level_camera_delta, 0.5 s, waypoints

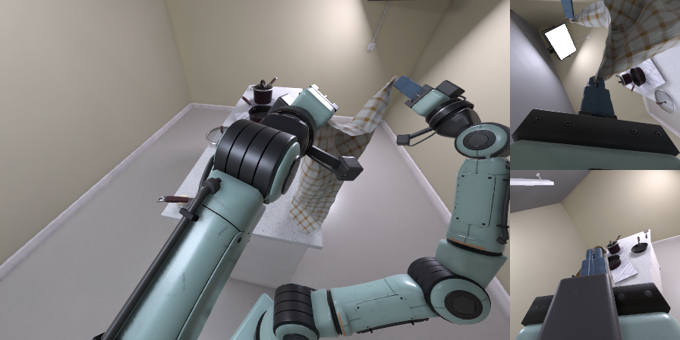R 393 148 484, -21 -17 96, 91 33 25, 2. L 114 143 314, 50 16 85, -49 86 13, 2. Camera 1623, 0 69 72, 100 0 0

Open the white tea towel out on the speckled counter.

R541417515533514518501 L548417455516504463502
